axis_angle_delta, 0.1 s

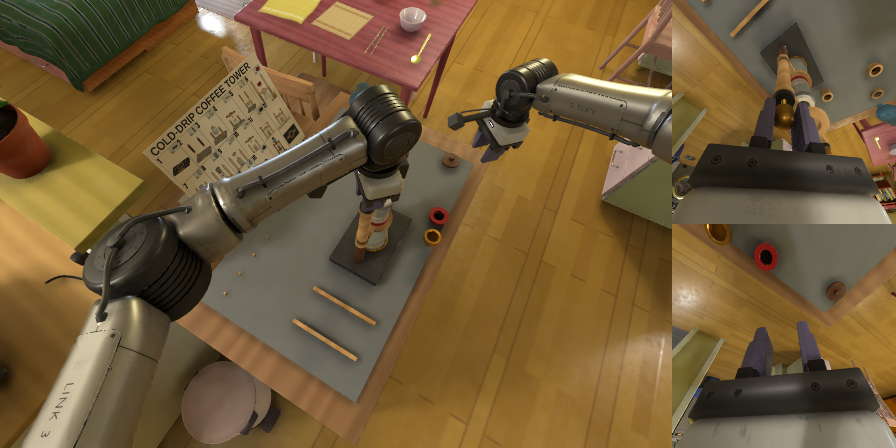R 599 -460 256, 0 0 -100, 100 1 0, 33. L 497 -149 347, 1 0 -100, 100 0 1, 23. Base. Head -15 63. Camera 221 -16 837, 43 -11 -89, -25 -97 0

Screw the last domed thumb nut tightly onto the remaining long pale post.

right position: 0.0 0.0 0.0; rotation: 0.60 0.33 -0.72 0.2
left position: -0.1 0.1 -0.9; gripper: 1.5
base: 0.0 0.0 0.0
head: 0.2 0.0
